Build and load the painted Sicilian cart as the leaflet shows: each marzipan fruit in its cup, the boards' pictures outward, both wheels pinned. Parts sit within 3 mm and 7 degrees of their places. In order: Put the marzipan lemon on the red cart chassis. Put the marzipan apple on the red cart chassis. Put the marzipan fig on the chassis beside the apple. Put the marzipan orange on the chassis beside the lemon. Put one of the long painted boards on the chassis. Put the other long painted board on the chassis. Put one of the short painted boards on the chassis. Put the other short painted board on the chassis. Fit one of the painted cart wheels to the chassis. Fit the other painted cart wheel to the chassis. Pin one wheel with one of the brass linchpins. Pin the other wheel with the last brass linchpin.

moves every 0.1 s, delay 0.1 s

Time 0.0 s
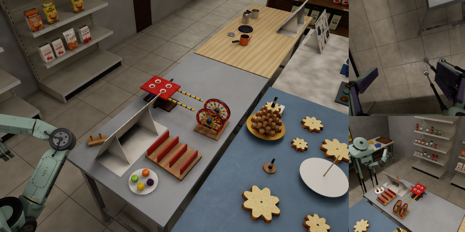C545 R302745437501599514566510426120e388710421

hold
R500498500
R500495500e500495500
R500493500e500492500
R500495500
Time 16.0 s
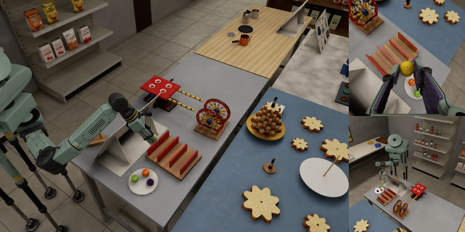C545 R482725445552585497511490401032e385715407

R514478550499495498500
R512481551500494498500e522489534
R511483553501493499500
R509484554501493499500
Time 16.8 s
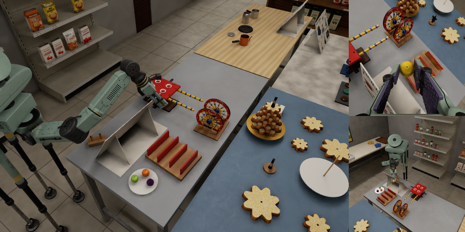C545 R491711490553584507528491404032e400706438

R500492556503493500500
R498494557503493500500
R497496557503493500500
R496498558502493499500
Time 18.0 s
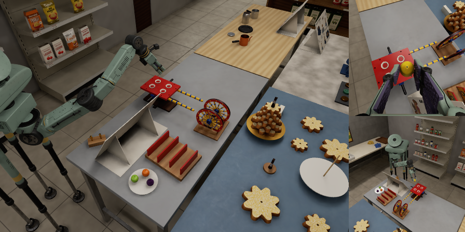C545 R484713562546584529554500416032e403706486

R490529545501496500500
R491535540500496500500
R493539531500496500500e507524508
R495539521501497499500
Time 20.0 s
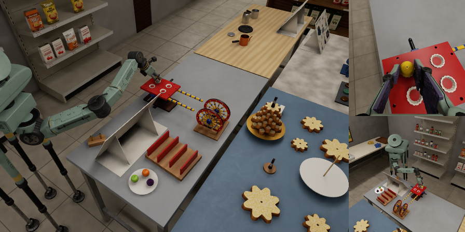C545 R479749585544583534561500421032e410725488

hold
hold
R500500500500500500512
hold
hold
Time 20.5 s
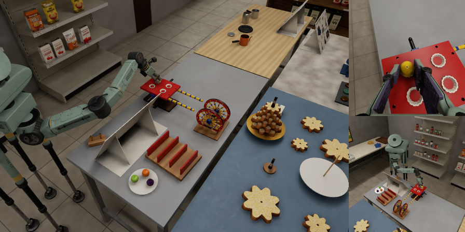C545 R479749585544583534561500421034e410725488

hold
hold
hold
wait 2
R500492500
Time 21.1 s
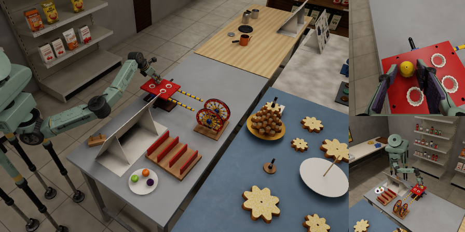C545 R479749585544583534561500421044e410725488

R500482500
R500472499
R501466496
R507465485500501500500
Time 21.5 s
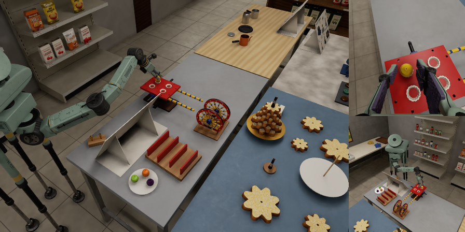C545 R479739584544583534561500421044e408719491

R513468473500502499500
R517474461500502499500
R519480453499503499507
R519485450499503499500
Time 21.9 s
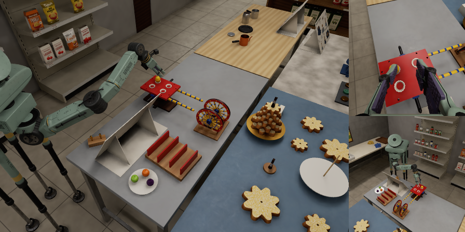C545 R485727569546583532558499419045e408714484

R518489448498503499500
R517492447498503499500
R516493446497504499500
R514494447497504499500
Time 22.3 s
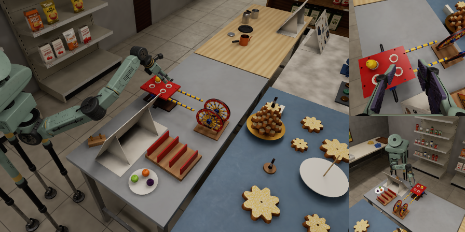C545 R493723546549583528554496416051e408712469

R512495447497504498500
R510496446496505498500
R509497446495505499500
R507497445495505499500e496501470
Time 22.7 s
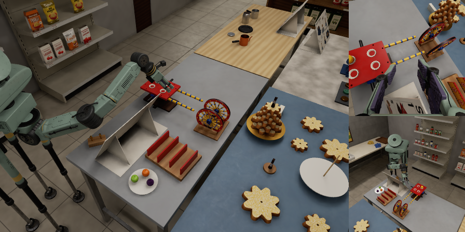C545 R497721523553583520548490413051e407711455

R506498444496505499500e494502468
R503499443496505499500e492499467
R501498445496504500500e490498469
R498498445496504500500e489499469
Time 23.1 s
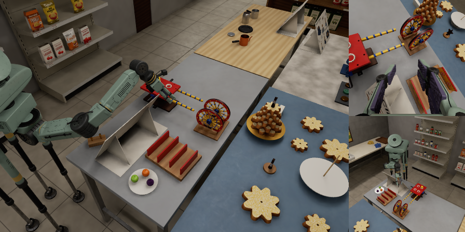C545 R499720499555583511542484411051e404711440

R496500445496505500500e488500469
R493501445496505501500
R491501446497504501500
R488502445498504501500
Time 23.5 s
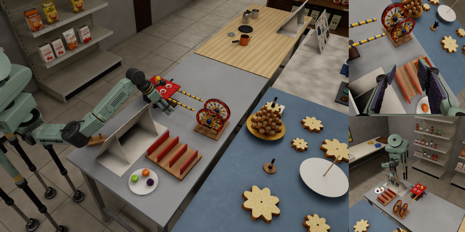C545 R496720476555583503536479409051e398711426

R484503446499504502500
R481504448500504502500
R478505449500504502500
R475508450501503502500
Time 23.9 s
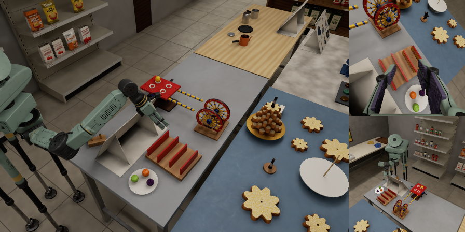C545 R488722453554584500531479407051e388713411

R472510453502503502500e472515465
R469514457503502502500
R467518459504502502500
R466522463505502501500
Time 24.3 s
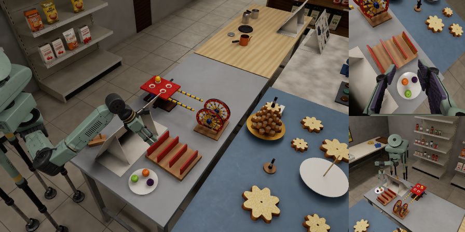C545 R475728434553585501528484405051e374721396

R466527468506501501500
R467533473506501501500
R470538478506501500500
R474546483506501500500
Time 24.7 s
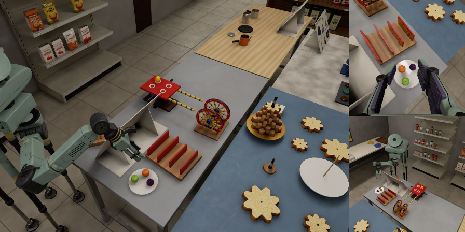C545 R461741422553584507526492404051e358734384

R479549488506500500500e472546486
R486549493505500500500
R492542496504501500500
R495533498
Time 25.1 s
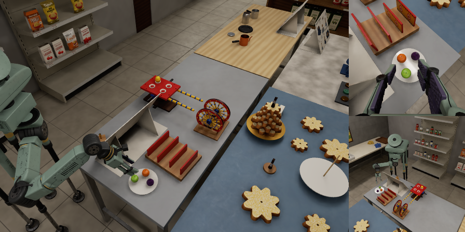C545 R454761418554583513526499403051e347752380

R498521499501500500500
R499511500
hold
R500500500
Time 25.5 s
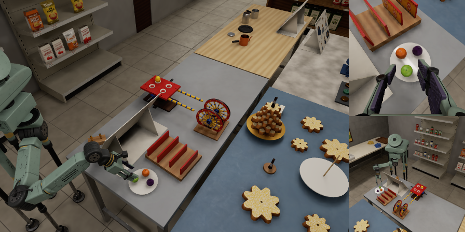C545 R454767418554583514526500403051e345756379

hold
R500501500
R500505500
R500511500
R501516500
R501518500
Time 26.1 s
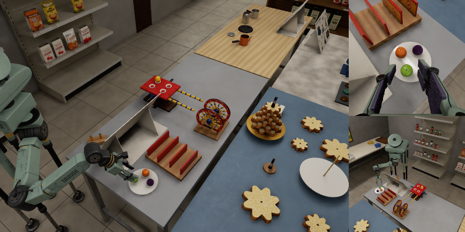C545 R454770418554583514526500403051e345758380

R501519500
R500519501501500500500
R500516501
R500513500
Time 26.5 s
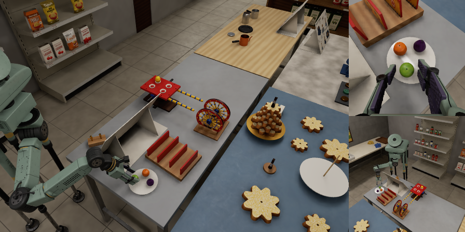C545 R454778418554583515526500403051e343763380

R500507500
hold
hold
R500500500500500500481
hold
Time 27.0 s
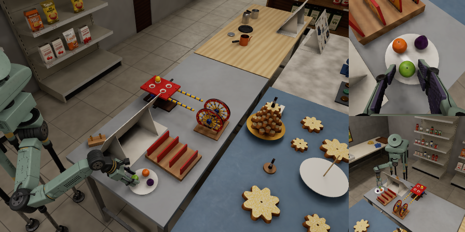C545 R454780418554583515526500403051e343764380

hold
hold
hold
hold
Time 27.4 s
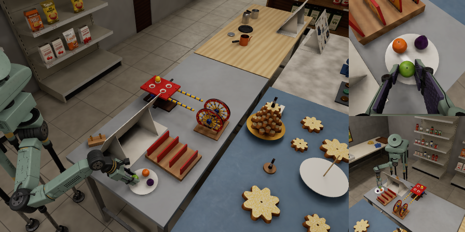C545 R454781418554583515526500403035e343764380

hold
hold
R500491500
R500482500
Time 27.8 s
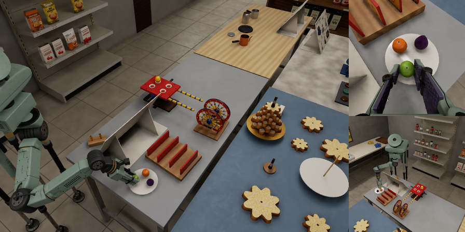C545 R454780418554583515526501403034e343764380

R501470500499500500500
R503461499
R507453499497501501500
R512449499496502501500
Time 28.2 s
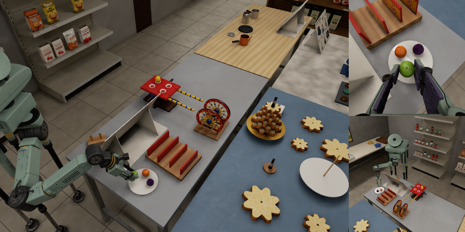C545 R455766418554583514525499403034e348752380

R519449500495502501500
R526450500494501501500
R532454503493501501500
R536459507493502500500e538464523
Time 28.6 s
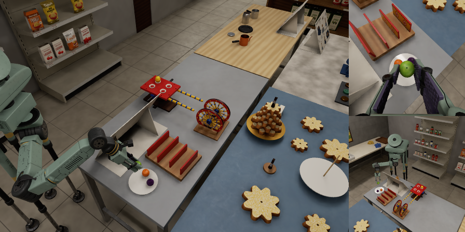C545 R464745418552585506523492403034e361733385

R539464512494502499500
R542468517494502499500
R541473524495502498500
R539477531496501497500
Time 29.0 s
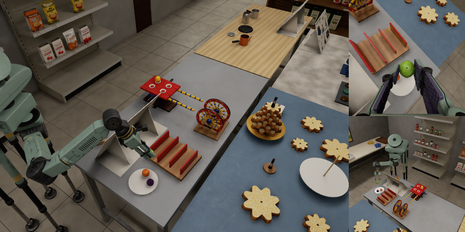C545 R481730424552585497521484404034e378720398

R537481537497501497500
R534485542
R527489546500500498500
R523491551501499497500
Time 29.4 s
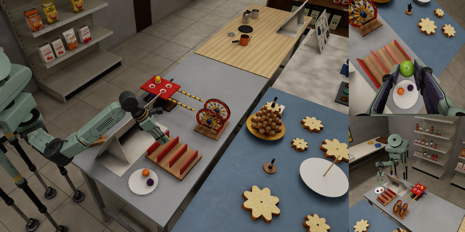C545 R496722440554584494520481404034e391713415

R519494552502499497500
R515496553504499498500
R511497555505499499500
R507497556505499499500
